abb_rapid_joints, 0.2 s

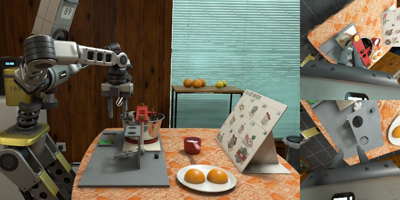R joints 134 58 -126 116 -69 83 151, 383 -261 973, 0 0 -100, 98 -21 0, 42. L joints 118 66 -95 127 -83 78 -70, 401 200 1029, 39 -20 -90, 64 -65 42, 14. Torso joints 346. Base. Camera 473 -1291 1227, 3 98 -19, 100 -3 1
T_ROB_R: MoveAbsJ [133.8,57.9,-126.5,115.7,-69.3,83.1,151.2], vmax, fine, tool0;
T_ROB_R: g_MoveTo 41.7;
T_ROB_L: MoveAbsJ [118.1,65.5,-95.1,127.3,-83.4,78.3,-70.5], vmax, fine, tool0;
T_ROB_L: g_MoveTo 14.2;
Set_torso [345.5];
Set_base [0.0,0.0,0.0];

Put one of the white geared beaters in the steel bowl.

T_ROB_R: MoveAbsJ [133.8,58.0,-126.5,115.7,-69.4,83.1,151.1], vmax, fine, tool0;
T_ROB_L: MoveAbsJ [125.1,54.0,-94.4,126.0,-88.5,83.9,-70.6], vmax, fine, tool0;
T_ROB_L: g_MoveTo 0.0;
Set_base [-0.1,0.0,0.0];
